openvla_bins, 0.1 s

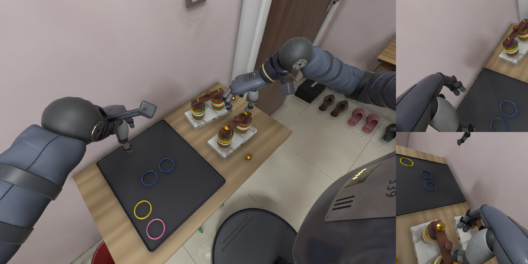R 136 -81 598, 2 57 82, -98 -13 12, 38, tips 15 20 124, 24 74 125, 7 74 125, -10 40 66, -21 39 59. L -186 12 479, 3 57 82, 27 79 -56, 64, tips 15 -7 124, 24 -86 126, 6 -86 126, -10 -40 66, -21 -38 59. Base. Camera 645, -3 -57 -82

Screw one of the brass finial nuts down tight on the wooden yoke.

135 143 130 128 125 124 102 128 128 128 128 128 128 128 128 128 128 128 128 128 128 128 128 128 128 128 128 128 170 128 128 128 128 128 128 128 128 128 128 128 128 128 128 128 128 128 128
